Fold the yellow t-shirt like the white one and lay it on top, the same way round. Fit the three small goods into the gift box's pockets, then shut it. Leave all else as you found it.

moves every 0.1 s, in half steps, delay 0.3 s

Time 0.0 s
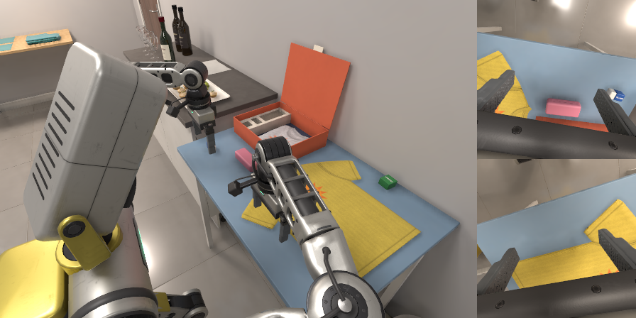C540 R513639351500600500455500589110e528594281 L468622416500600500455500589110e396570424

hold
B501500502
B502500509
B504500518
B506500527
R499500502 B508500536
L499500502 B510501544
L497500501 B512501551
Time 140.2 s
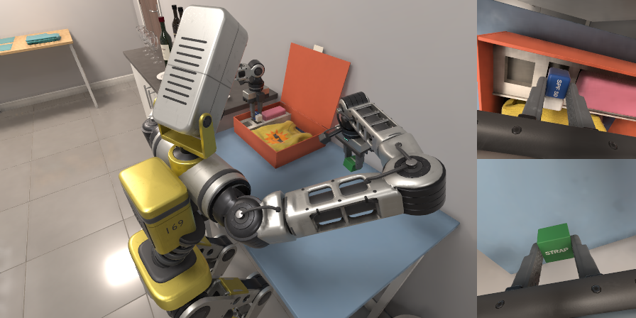C540 R584638405526596510464500593039e570583327 L514656515501600500586499552027e445606493

L500508500
L500508500
L500506500502500501500
L500506500
L500508500
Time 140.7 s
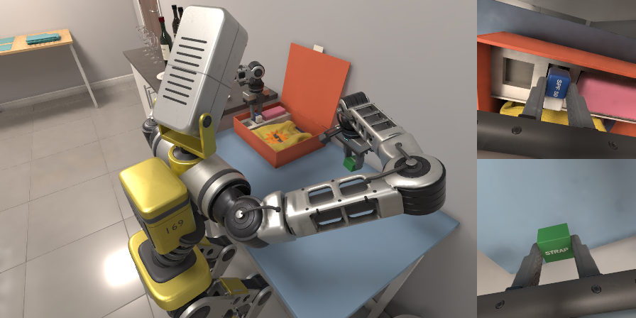C540 R584638405526596510464500593039e570583327 L514658515501600500586500552027e445607493

L498508499
L500508500
L500508500
L500508500
L500506500
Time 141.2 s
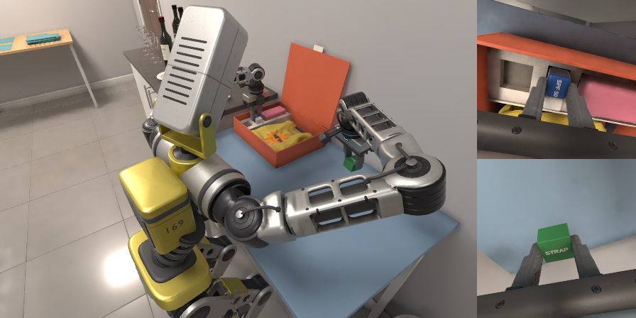C540 R584638405526596510464500593039e570583327 L514660515500600501586499552027e445608493

L500504500
hold
hold
L500504500499500502510
L500504500499500502508
hold
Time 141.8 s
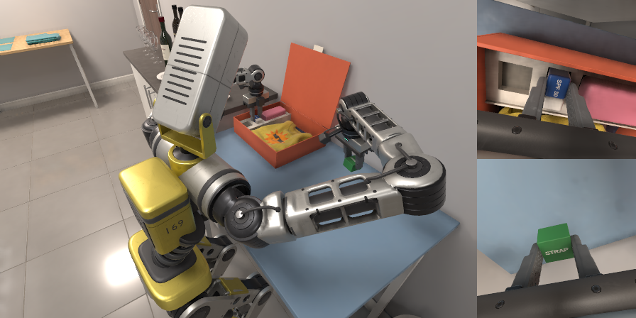C540 R584638404526596510464500593039e570583327 L514661515501600500586499552027e445608493

hold
hold
L499496502
L499492502
L500484500
L500480500
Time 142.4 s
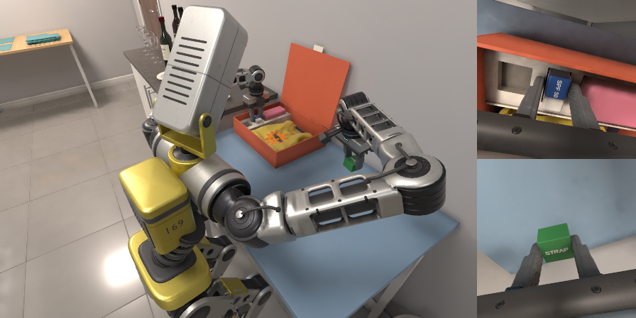C540 R584638405526596510464500593039e570583327 L514661515500600500586500552035e445608493

L500476500e501482498
L500472500
L501470498
L500472500
L500472500
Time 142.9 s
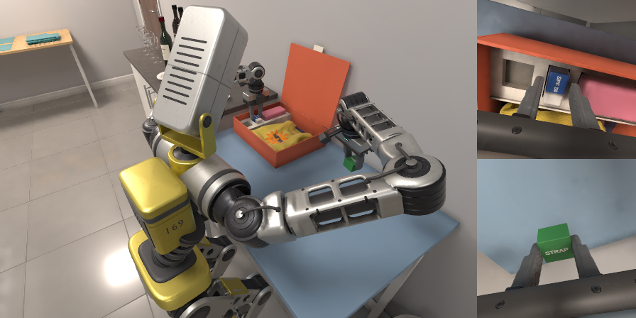C540 R584638405526596510464500593039e570584327 L514656515500600500586500552035e446605492

L498470499500498500503
L498470495500490500500
L493472491500482500500
L481472481500476500500
L471470469500470500506
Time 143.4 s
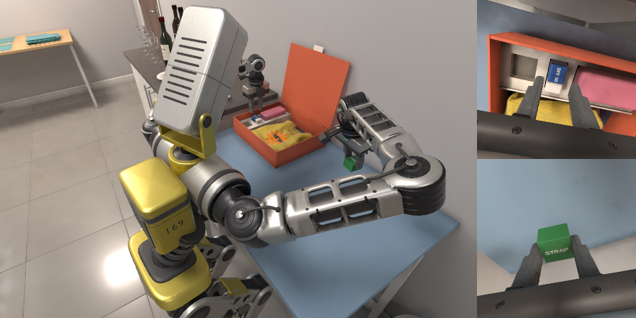C540 R584638405526596510464500593039e570584327 L514648515500600500585500553038e446602492

L460470456500468500500
L455472448500468500503
L452474445497466501500e445492500
L450476442497466501503e450490497
L455478446499468502500
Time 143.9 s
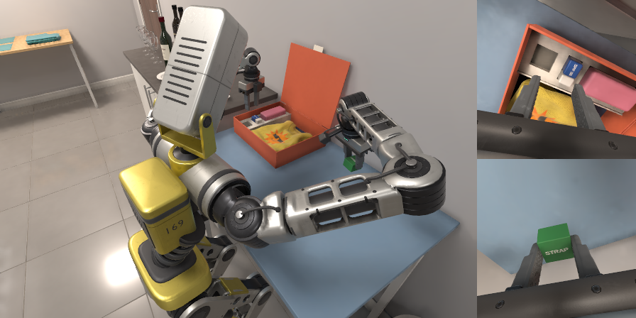C540 R584638405525596510464500593039e570584327 L506640507500600501569499573047e435600493

L460480450499468502500
L463482453497466501500
L467486455498466499504
L469486455500466500500
L469484455499466502500
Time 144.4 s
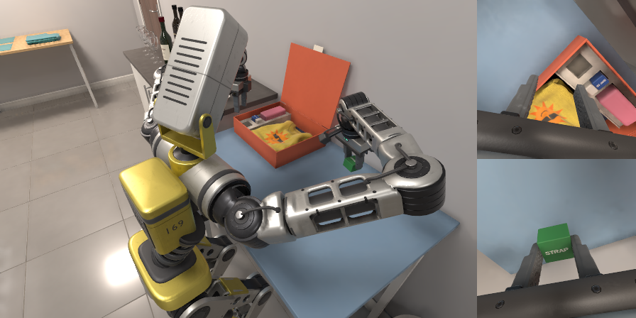C540 R584638404526596510464500593039e570584327 L494634493500600500543500590050e424599492

L471486456497466501500
L471488456498466499503
L471488456500466500500
L473488457500466500500
L475492457498466499500e486490493
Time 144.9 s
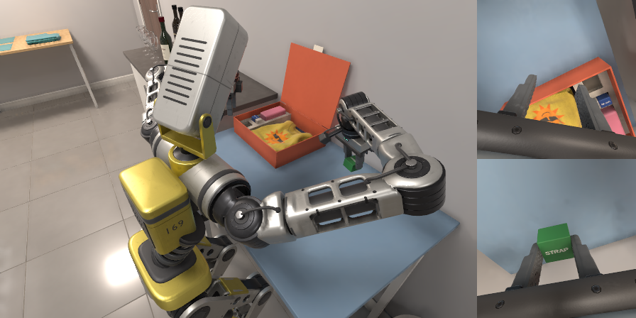C540 R584638404526596510464500593039e570584327 L486631481500600500512500599057e418598491

L477494458497468501500
L479494463497472501500
L485496471500478500503
L490498481500484500500
L492500487500490500500
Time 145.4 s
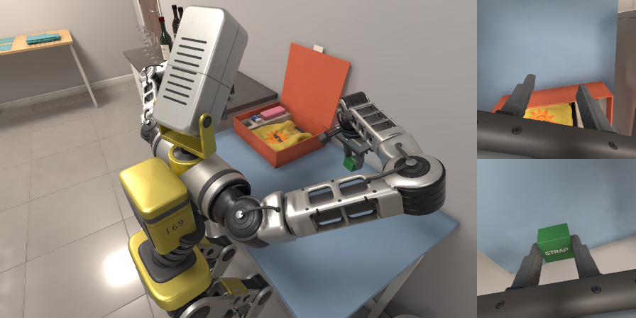C540 R584638405526596510464500593039e570584327 L479628469500600500482500598057e414597489

hold
hold
hold
L500500500
hold
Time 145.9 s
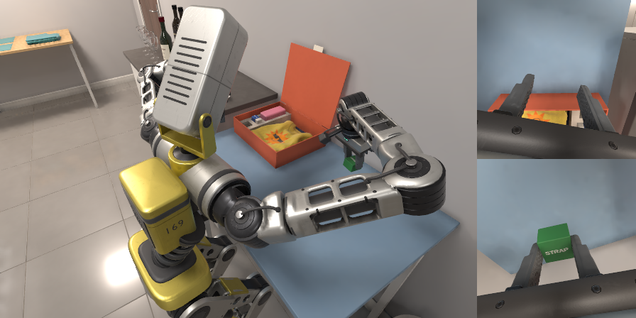C540 R584638405526596510464500593039e570584327 L477628465500600500471500596060e413597489

hold
B496500500
B485500500
B470500500
L497498497500500500500 B456500500
B447500500
B444500501
B447500501
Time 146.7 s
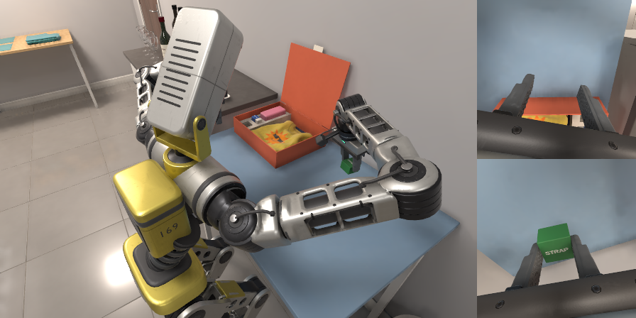C540 R578638399525596510464500593039e561584320 L470628460500600500471500596060e404597482

B456500500
B469500500
B485500500
B498500504
B504500512
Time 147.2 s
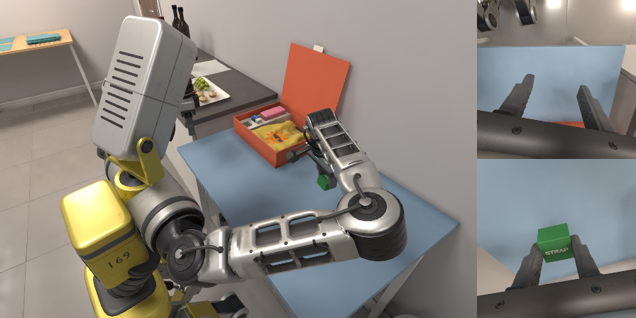C540 R556638383526596510464500593039e541584304 L448627443500600500471500596060e384597466

B505500523
B506500533
L497500501 B507500543
R499500502 B509501553
B510501561
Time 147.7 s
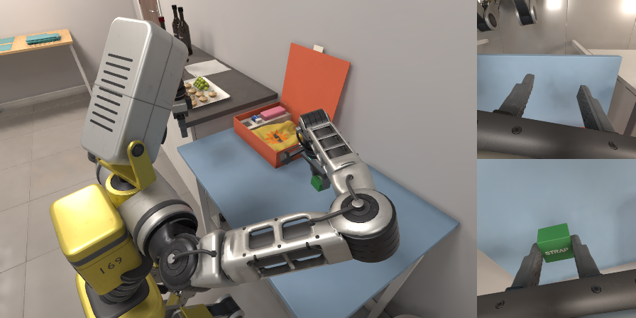C540 R553638388525596511460500592039e544584312 L443628444500600500467500594060e377597464

R499500504 B511501567
R499500502500498500500 B512501572
B513501576
L498500499 B514501579
B514501580
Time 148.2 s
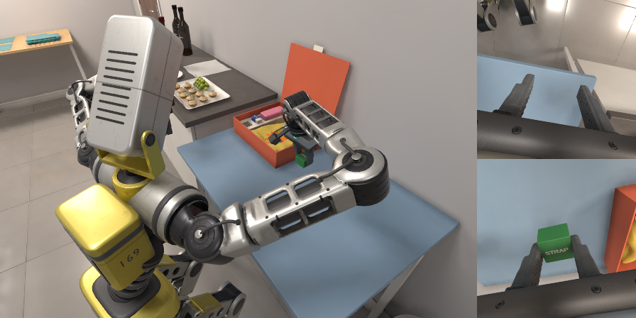C540 R544638419522596516441500581039e552584344 L425628449500600500447500585060e354597453

B513501579
B513501576
L500500500 B512501572
B511500567
B510500561
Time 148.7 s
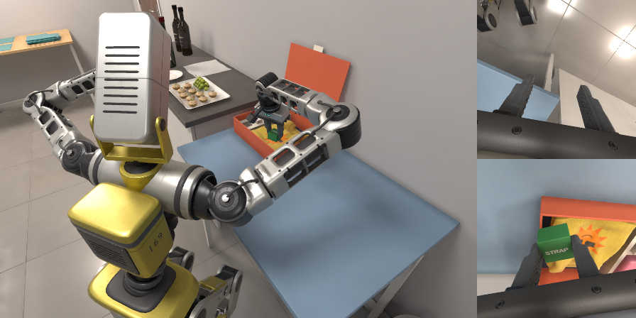C540 R523638455516596522419500559039e552584386 L399628448500600500424500565060e331597432

B509500553
B508501544
L502500501 B506501534
R503500499 B504500523
B502500512
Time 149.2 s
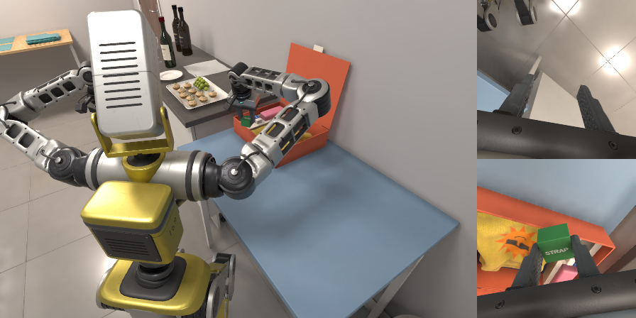C540 R499638478511596525408500539039e544584415 L381628443500600500411500546060e318597413

R504500499
hold
hold
R500500500500502500500
hold
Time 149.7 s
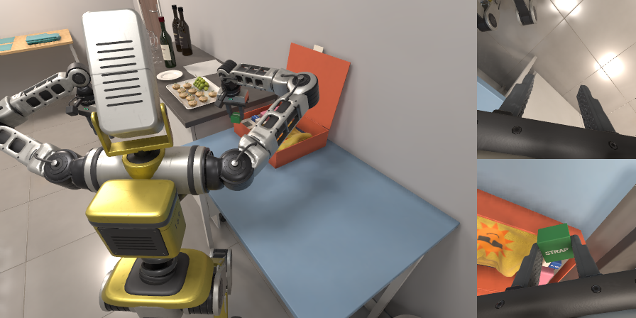C540 R492638483509596526406500533039e542584421 L376628441500600500409500541060e316597409

hold
R502500507500504500500
R505502515500508500500
R510504525500512500500
R514504532500518500500
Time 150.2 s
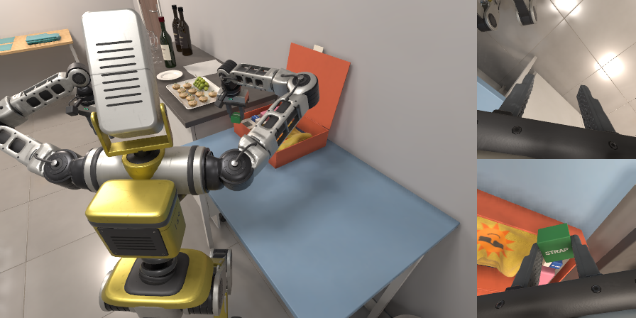C540 R492638483509596526406500535039e541584421 L376628441500600500409500541060e316597409

R516506538500522500500
R517508542503524499500
R517510542503526499500
R514510539500526500500
R513510536500526500500
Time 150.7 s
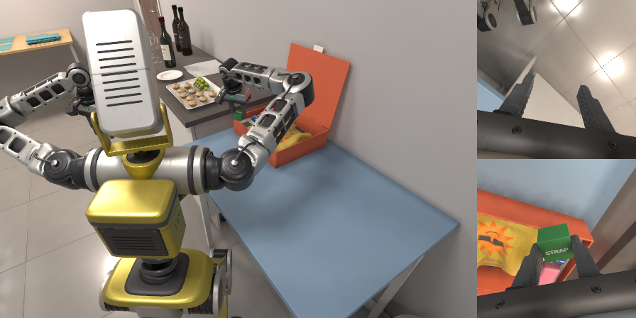C540 R496639491513596524413500549039e537585425 L376628441500600500409500541060e316597409

R514512532500528500500
R513512528503528499500
R511514523503526499500
R506514519500524500500
R505514517500520500500
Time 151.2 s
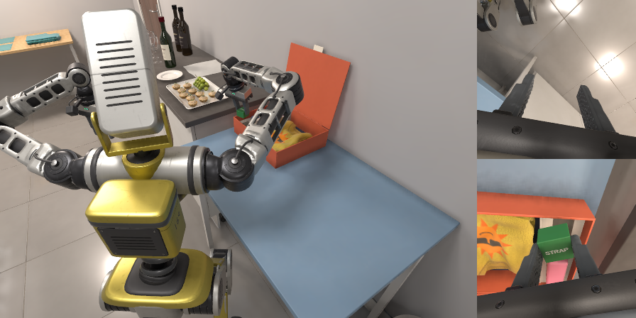C540 R500642501519596520428500569039e530587431 L376628441500600500409500541060e316597409

R504516514500514500500
R504516512500510500500
R503518510500506500500
R503520510502506501500
R504522508502506501500
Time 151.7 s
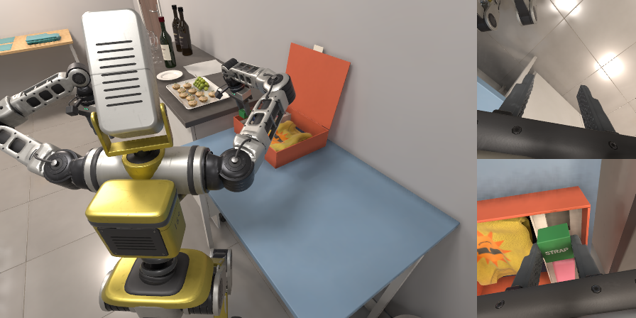C540 R502646505523596516442500581039e526589435 L376628441500600500409500541060e316597409

R504520506500506500500
R501518504500506500500
R499516502500504500500
R500512500500502500500
R500506500500502500500
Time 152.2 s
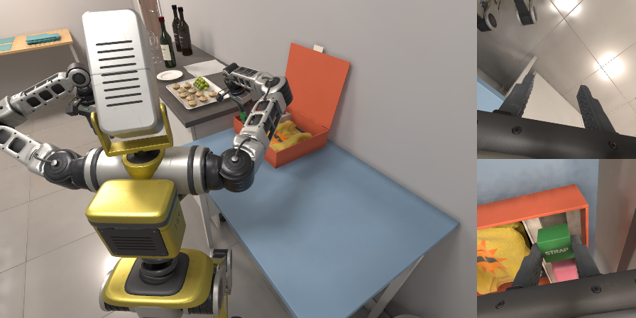C540 R502652507523596515447500585039e525592437 L376628441500600500409500541060e316597409

R500502500
R500502500
hold
hold
hold
